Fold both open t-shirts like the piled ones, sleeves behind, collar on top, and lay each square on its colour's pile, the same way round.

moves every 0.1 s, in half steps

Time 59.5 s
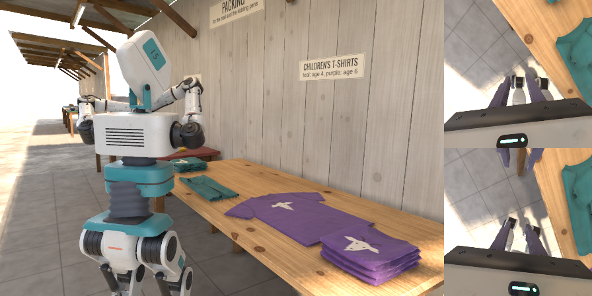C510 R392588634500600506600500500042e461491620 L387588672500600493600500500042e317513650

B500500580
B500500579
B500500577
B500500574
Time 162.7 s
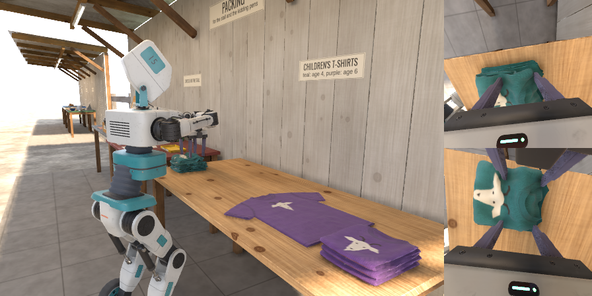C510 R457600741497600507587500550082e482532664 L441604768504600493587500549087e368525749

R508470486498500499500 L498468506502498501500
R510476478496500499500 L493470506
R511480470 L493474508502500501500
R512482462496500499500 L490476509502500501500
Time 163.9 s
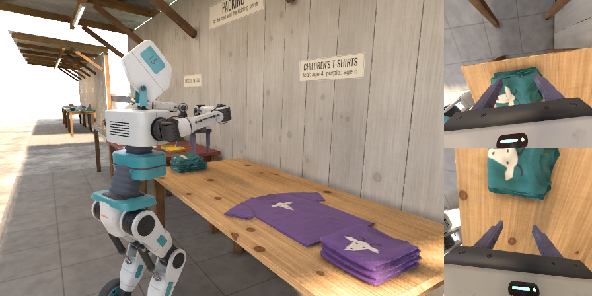C510 R466590714500600501587499550082e500525646 L432589774501600500587499550087e361517749

R502500494
hold
hold
L501502487502500501535
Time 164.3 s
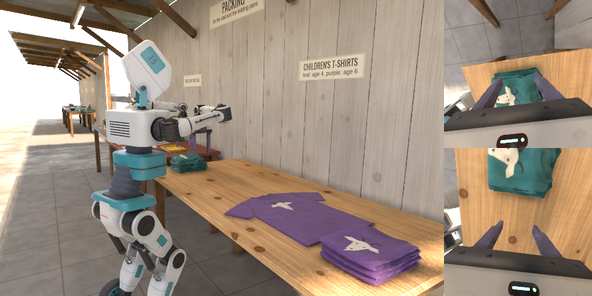C510 R467590714500600501587499550082e500525646 L432589774501600500587499550087e360517749

L501502475
L501504464499500502500
L503510454
L505516453
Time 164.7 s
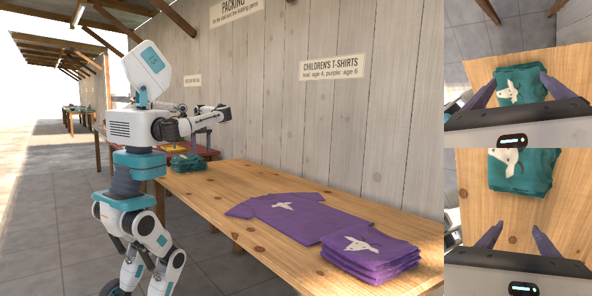C510 R467590714500600500587499550082e500525646 L432591765500600500587500550123e359516749

L505518459
L506520466
L506526472500502500500
L507534477
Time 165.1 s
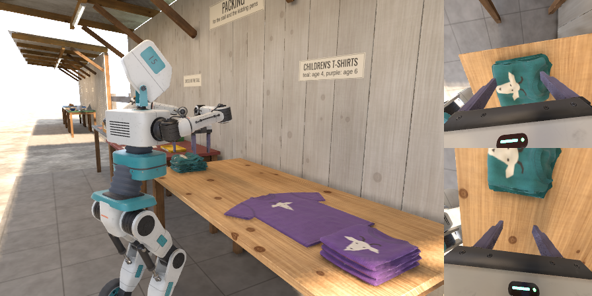C510 R467590714500600500587499550082e500525646 L434596758500600501587500549122e360516749

L507540481
L506536485
L504526491
L501514496
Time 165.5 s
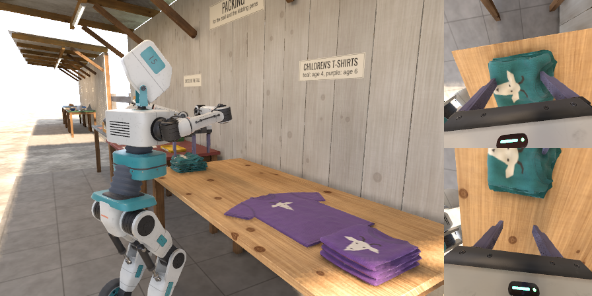C510 R467590714500600500587499550082e500525646 L435603755500600500587500549123e362519750

hold
L500500500
hold
L500502500
L500510500
L500518500
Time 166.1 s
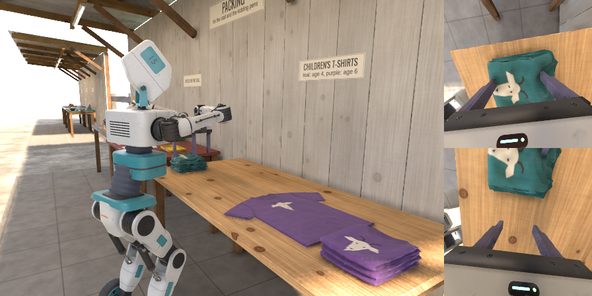C510 R467590714500600500587499550082e500525646 L435605755500600500587500549123e362520750

L500522500
L498522499
L498518499
L498516499
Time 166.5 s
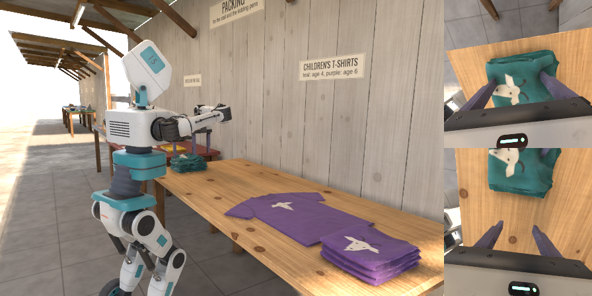C510 R466590714500600501587499550082e500525646 L435607755501600501587499549122e362521750

hold
hold
L496516499
hold
hold
hold
L498518499
hold
L496516499
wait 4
L498492499
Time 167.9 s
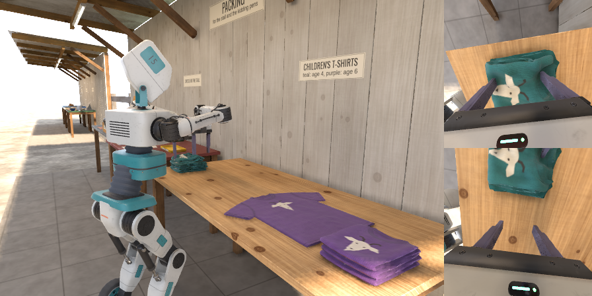C510 R466590714500600501587499550082e500525646 L435607755501600501587498549122e362521750

L496480499496500505500
L496476500497498503497
L498468499499498502490
L501468498499500502490
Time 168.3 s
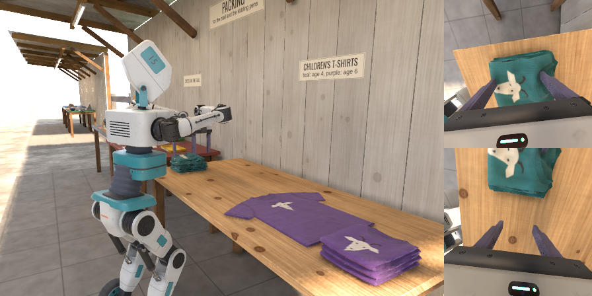C510 R467590714500600500587499550082e500525646 L434601755499600500587501550123e362519750

L504472495
L508478486500500500510
L514482475
L514488473
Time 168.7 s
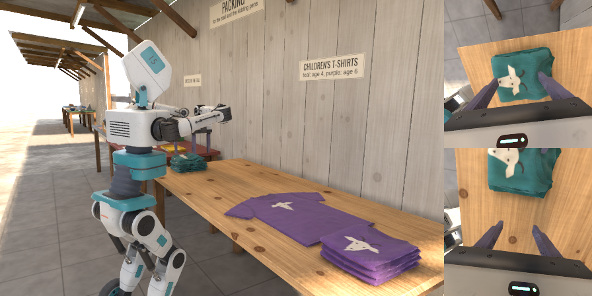C510 R467590714500600500587499550082e500525646 L436596752499600499587501550113e363517749

L512492479
L507496488
L501500496
hold
